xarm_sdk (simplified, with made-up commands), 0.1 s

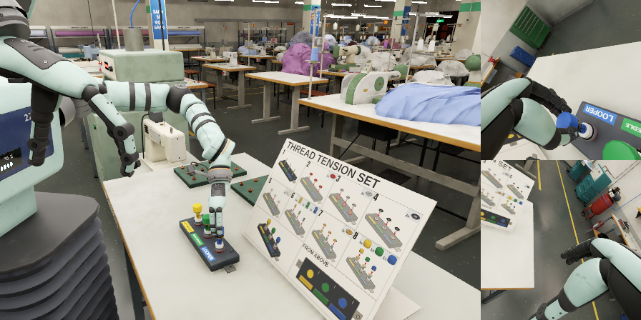R 467 -311 1224, 0 0 -100, 100 0 0, 81, tips 13 -10 103, 18 89 104, 3 90 105. L 501 87 885, 4 -4 -100, -20 98 -5, 19, tips 13 -23 104, 20 -53 106, 6 -56 106. Base. Camera 664 -575 1336, -14 92 -37, 99 15 -1
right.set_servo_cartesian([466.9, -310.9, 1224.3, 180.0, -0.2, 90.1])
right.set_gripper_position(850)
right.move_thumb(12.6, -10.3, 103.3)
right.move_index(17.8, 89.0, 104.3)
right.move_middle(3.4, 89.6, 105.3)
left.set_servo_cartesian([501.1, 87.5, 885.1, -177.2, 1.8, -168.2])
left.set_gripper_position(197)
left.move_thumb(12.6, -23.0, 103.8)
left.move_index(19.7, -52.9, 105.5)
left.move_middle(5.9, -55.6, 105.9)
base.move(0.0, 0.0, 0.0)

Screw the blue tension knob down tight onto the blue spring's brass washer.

right.set_servo_cartesian([467.7, -309.9, 1224.4, 180.0, -0.1, 90.1])
left.set_servo_cartesian([501.5, 88.0, 886.5, -176.7, 1.5, -190.7])
left.set_gripper_position(44)
left.move_thumb(12.5, -32.6, 101.2)
left.move_index(19.4, -46.6, 103.6)
left.move_middle(4.9, -48.6, 102.9)
